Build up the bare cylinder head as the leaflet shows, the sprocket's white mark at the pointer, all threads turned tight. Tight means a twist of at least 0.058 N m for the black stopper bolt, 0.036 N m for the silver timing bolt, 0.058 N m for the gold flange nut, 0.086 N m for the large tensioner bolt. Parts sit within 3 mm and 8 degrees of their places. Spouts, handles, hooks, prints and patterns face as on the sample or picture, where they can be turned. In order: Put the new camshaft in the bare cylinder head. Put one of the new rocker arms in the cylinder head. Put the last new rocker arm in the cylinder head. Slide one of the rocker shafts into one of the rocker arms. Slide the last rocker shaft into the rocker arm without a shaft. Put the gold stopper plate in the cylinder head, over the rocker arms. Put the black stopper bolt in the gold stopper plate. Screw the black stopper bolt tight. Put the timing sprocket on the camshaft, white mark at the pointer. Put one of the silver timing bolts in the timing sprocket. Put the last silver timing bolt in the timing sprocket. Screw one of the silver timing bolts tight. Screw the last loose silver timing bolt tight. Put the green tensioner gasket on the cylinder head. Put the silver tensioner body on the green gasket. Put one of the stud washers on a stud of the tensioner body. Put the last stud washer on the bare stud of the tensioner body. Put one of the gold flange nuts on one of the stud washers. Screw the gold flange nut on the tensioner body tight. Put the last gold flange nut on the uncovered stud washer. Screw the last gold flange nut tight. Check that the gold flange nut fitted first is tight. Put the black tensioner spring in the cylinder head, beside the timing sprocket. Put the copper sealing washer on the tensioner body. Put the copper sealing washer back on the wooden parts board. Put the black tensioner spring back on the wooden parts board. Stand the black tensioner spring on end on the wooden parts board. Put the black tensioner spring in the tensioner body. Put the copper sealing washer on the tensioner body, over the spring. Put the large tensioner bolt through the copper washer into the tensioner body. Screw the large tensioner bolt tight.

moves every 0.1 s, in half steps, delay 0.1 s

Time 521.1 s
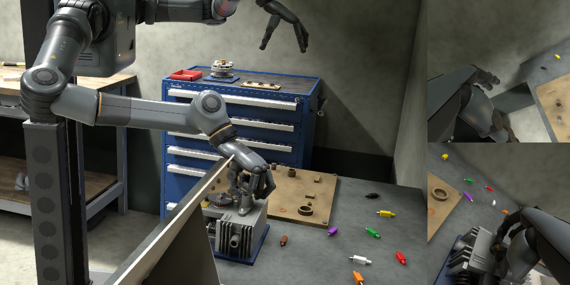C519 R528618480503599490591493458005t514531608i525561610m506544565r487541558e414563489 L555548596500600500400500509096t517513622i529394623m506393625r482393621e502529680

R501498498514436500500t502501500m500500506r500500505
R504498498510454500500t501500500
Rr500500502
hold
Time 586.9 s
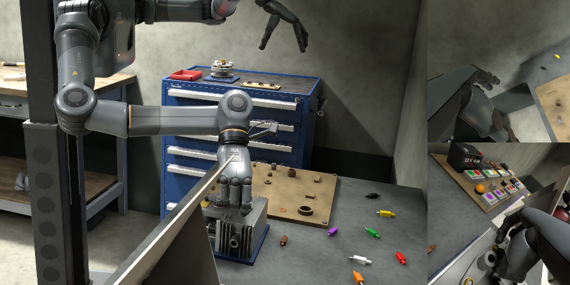C519 R521618465502600495499495400001t515534607i525558608m506544567r487542559e430576498 L555548595500600500400500509096t517513622i529394623m506393625r482393621e502528680

R504498498500398500500t501498500e411448459
R500498500500390500500t501499500i500501500
R502496501501388498500t501500500i500501500m500500501r500499501
R504498501501388498500i500501500m500499504r500499504e457414464
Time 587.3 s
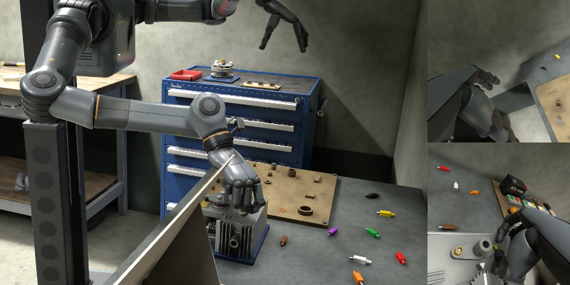C519 R522618465503600497566496425004t516532607i525559609m506544567r487542559e415567491 L555548595500600500400500509096t517513622i529394623m506393625r482393621e502528680

R504498501501402498500i500501500m500500505r500499505
R503498500501422498500m500500505r500499505
R503498500501430498500m500500504
R502496497500446497500r500500502
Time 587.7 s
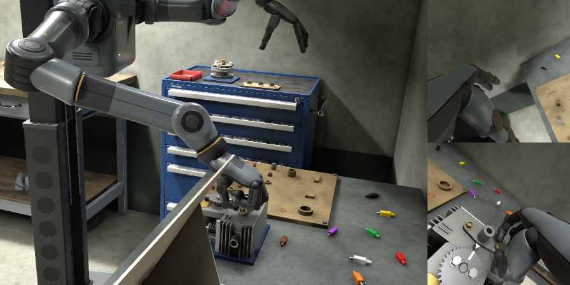C519 R523618465504600501599496483003t517532607i525560609m506544573r487540565e411550484 L555548595500600500400500509096t517513622i529394623m506393625r482393621e502528680

R501494498500472497500
Rm500500501
hold
R500500500
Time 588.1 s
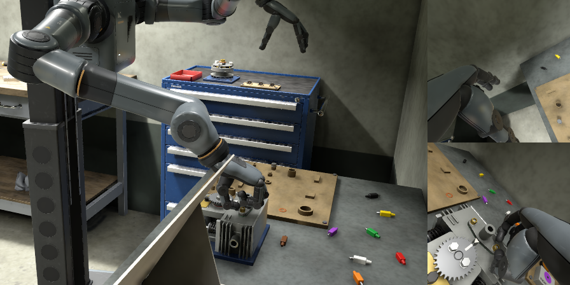C519 R523618465505600502600495502003t517532607i525560609m506544575r487540566e413545483 L555548596500600500400500509096t517513622i529394623m506393625r482393621e502528680

R500502500502502501500
R500504500502506501500
R500504500500508500500
hold
R499500502
